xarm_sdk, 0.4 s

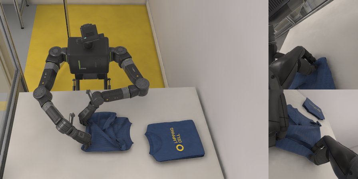R 657 -19 829, 2 10 -99, 25 96 10, 4, tips 17 32 124, 21 52 126, 4 51 126, -13 48 122, -28 49 110. L 487 -30 827, -3 6 -100, -49 87 6, 3, tips 14 -34 124, 22 -52 126, 3 -51 126, -13 -50 122, -27 -49 109. Base. Camera 1600 71 2465, -64 12 -76, 9 99 8
right.set_servo_cartesian([657.1, -18.6, 828.8, 174.2, -0.2, 165.7])
right.set_gripper_position(36)
right.move_thumb(17.0, 32.5, 124.4)
right.move_index(21.1, 51.9, 126.1)
right.move_middle(3.8, 51.2, 125.7)
right.move_ring(-13.1, 48.4, 122.4)
right.move_little(-28.0, 49.1, 109.6)
left.set_servo_cartesian([487.1, -29.9, 826.7, 176.5, 0.3, -150.9])
left.set_gripper_position(23)
left.move_thumb(14.2, -33.9, 124.4)
left.move_index(21.8, -51.6, 126.1)
left.move_middle(3.4, -51.5, 125.7)
left.move_ring(-12.7, -50.0, 122.1)
left.move_little(-27.4, -49.1, 109.1)
base.move(0.0, 0.0, 0.0)

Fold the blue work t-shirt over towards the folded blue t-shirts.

right.set_servo_cartesian([658.0, -8.9, 854.6, 172.6, -0.1, 165.0])
right.set_gripper_position(4)
right.move_thumb(19.0, 69.3, 108.5)
right.move_index(19.4, 30.7, 116.0)
right.move_middle(4.9, 40.1, 120.0)
right.move_ring(-12.8, 47.4, 121.9)
right.move_little(-27.6, 49.5, 109.5)
left.set_servo_cartesian([489.8, -19.3, 852.3, 177.7, 0.0, -150.4])
left.set_gripper_position(0)
left.move_thumb(19.1, -69.5, 107.5)
left.move_index(18.5, -30.6, 116.2)
left.move_middle(4.7, -40.8, 119.8)
left.move_ring(-11.5, -44.8, 120.0)
left.move_little(-27.4, -49.7, 109.2)
